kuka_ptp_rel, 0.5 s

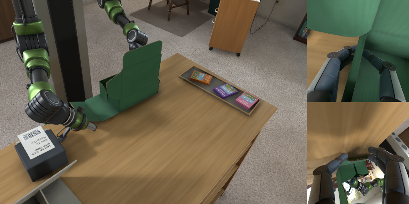R joints 24 5 91 42 -96 156, 431 -256 35, -42 48 -77, -89 -37 26, 49, tips 0 -34 145, 12 32 146, -12 32 146. L joints -17 -24 110 35 -38 74, 462 109 23, 73 10 -67, 8 -99 -6, 8, tips 0 18 145, 12 -6 147, -12 -7 145. Torso joints 692. Base. Camera 1005 -579 746, -45 57 -68, 73 68 9

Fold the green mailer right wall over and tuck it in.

R: PTP_REL {A1 0.01, A2 -0.04, A3 0.07, A4 0.01, A5 -0.01, A6 -0.01}
R: GRIP(48.5)
L: PTP_REL {A1 -0.03, A2 -0.18, A3 0.49, A4 -0.24, A5 -0.23, A6 0.31}
L: GRIP(32.2)
L: SET_thumb({thumb_x 0.0, thumb_y 6.9, thumb_z 1.3})
L: SET_index({index_x 0.0, index_y -16.3, index_z 0.1})
L: SET_middle({middle_x 0.0, middle_y -15.2, middle_z 2.1})
